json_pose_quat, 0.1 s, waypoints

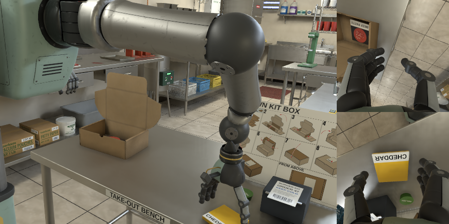R 275 -534 48, 0 0 -100, 36 93 0, 117, tips 0 -68 146, 23 66 147, 0 66 147, -23 67 147. L 478 312 216, 3 -20 -98, -16 96 -21, 38, tips 0 29 145, 23 -27 146, 0 -27 147, -23 -27 147. Base. Camera -449 -743 546, 83 47 -30, 50 -86 5
{"right": {"position": [0.275, -0.534, 0.048], "rotation": [0.000, 0.183, 0.983, 0.002], "gripper": 0.117, "thumb": [0.000, -0.068, 0.146], "index": [0.023, 0.066, 0.147], "middle": [0.000, 0.066, 0.147], "ring": [-0.023, 0.067, 0.147]}, "left": {"position": [0.478, 0.312, 0.216], "rotation": [0.007, -0.084, 0.991, -0.103], "gripper": 0.038, "thumb": [0.000, 0.029, 0.145], "index": [0.023, -0.027, 0.146], "middle": [0.000, -0.027, 0.147], "ring": [-0.023, -0.027, 0.147]}, "base": [0.000, 0.000, 0.000]}

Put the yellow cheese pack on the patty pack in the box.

{"right": {"position": [0.275, -0.535, 0.023], "rotation": [0.002, 0.187, 0.982, 0.002], "gripper": 0.115, "thumb": [0.000, -0.068, 0.145], "index": [0.023, 0.065, 0.147], "middle": [0.000, 0.066, 0.146], "ring": [-0.023, 0.066, 0.148]}, "left": {"thumb": [0.000, 0.028, 0.144], "index": [0.023, -0.028, 0.146], "middle": [0.000, -0.027, 0.146]}}
